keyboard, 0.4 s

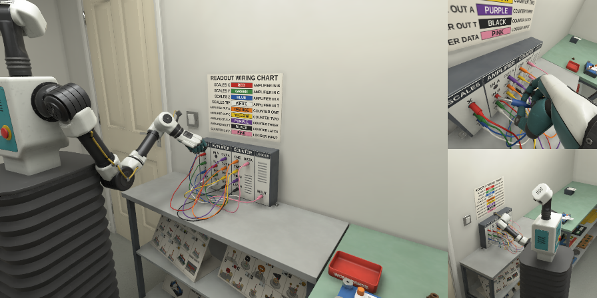R -124 366 1221, 20 90 40, 94 -6 -33, 2, tips 18 34 106, 19 58 108, 6 45 63, -10 43 56, -22 42 51. Base. Camera 595, -1 28 96, 100 2 0

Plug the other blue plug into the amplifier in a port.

> d30 f37 w14 i3 e14 j1 x2 middle 1 0 1 ring 0 0 1
